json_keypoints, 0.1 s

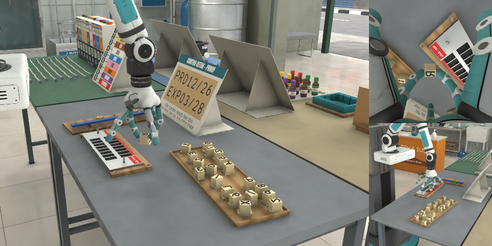R 468 35 95, 1 -2 -100, -3 100 -3, 155, tips 0 -119 127, 112 -36 129, 12 16 148, -69 95 130, -20 -7 148. Base. Camera 197 -1053 530, 33 88 -34, 94 -34 0
{"arm": {"points": [467.3, 38.5, 215.2, 471.1, -51.9, 97.5, 465.4, 122.8, 93.1], "thumb": [0.0, -118.8, 126.9], "index": [111.8, -36.2, 129.2], "middle": [12.5, 16.1, 147.7], "ring": [-68.7, 94.8, 129.5], "little": [-20.0, -7.0, 148.1]}, "base": [0.0, 0.0, 0.000]}

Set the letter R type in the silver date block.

{"arm": {"points": [434.5, 71.1, 211.3, 473.8, -9.8, 93.6, 398.2, 146.4, 89.0], "thumb": [0.0, -118.7, 126.5], "index": [111.5, -36.4, 129.5], "middle": [11.3, 15.5, 146.7], "ring": [-68.2, 94.3, 130.3], "little": [-18.0, -6.6, 147.2]}}
